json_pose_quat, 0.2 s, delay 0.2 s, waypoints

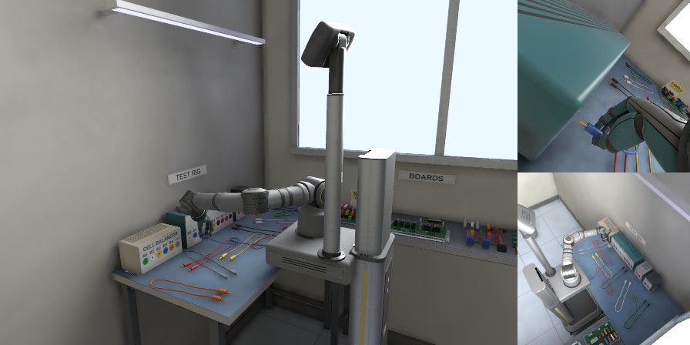R 515 115 51, 11 4 -99, -9 -99 -5, 7, tips 11 30 104, 18 49 106, 4 50 105. Base. Camera -378 1134 625, 50 -84 -22, -86 -51 -2
{"arm": {"position": [0.515, 0.115, 0.051], "rotation": [0.023, -0.997, 0.046, -0.055], "gripper": 0.007, "thumb": [0.011, 0.030, 0.104], "index": [0.018, 0.049, 0.106], "middle": [0.004, 0.050, 0.105]}, "base": [0.000, 0.000, 0.000]}

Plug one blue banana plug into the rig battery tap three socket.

{"arm": {"position": [0.527, 0.114, 0.051], "rotation": [0.021, -0.996, 0.060, -0.070], "gripper": 0.000, "thumb": [0.014, 0.042, 0.100], "index": [0.017, 0.040, 0.103], "middle": [0.003, 0.045, 0.103]}, "base": [0.001, 0.001, 0.000]}
